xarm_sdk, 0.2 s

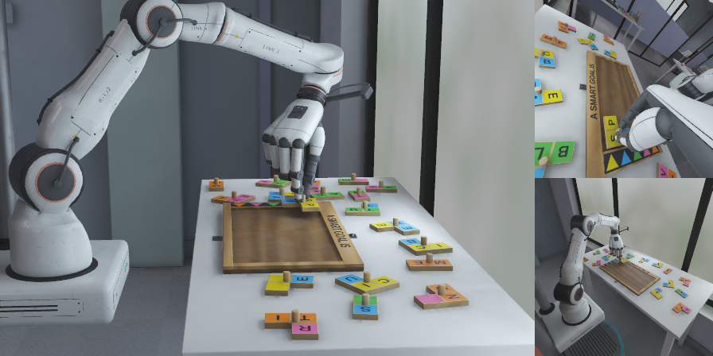R 555 160 56, 1 0 -100, -58 -82 0, 0, tips 21 54 177, 23 81 179, 9 64 92, -14 60 81, -31 59 74. Base. Camera 384 -1474 448, 6 97 -22, 100 -6 0
arm.set_servo_cartesian([554.9, 160.3, 55.6, -179.9, -0.6, -35.3])
arm.set_gripper_position(0)
arm.move_thumb(21.5, 53.6, 177.3)
arm.move_index(22.5, 81.0, 178.7)
arm.move_middle(9.3, 63.7, 91.6)
arm.move_ring(-14.5, 60.2, 81.4)
arm.move_little(-31.0, 58.6, 74.0)
base.move(0.0, 0.0, 0.0)

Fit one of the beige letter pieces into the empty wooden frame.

arm.set_servo_cartesian([558.3, 161.2, 54.8, -180.8, -0.4, -36.2])
arm.move_thumb(22.4, 61.5, 175.1)
arm.move_index(23.5, 73.3, 176.3)
arm.move_middle(9.2, 63.7, 91.4)
arm.move_ring(-14.7, 60.2, 81.5)
arm.move_little(-30.4, 58.3, 74.4)
base.move(-0.1, 0.1, 0.0)
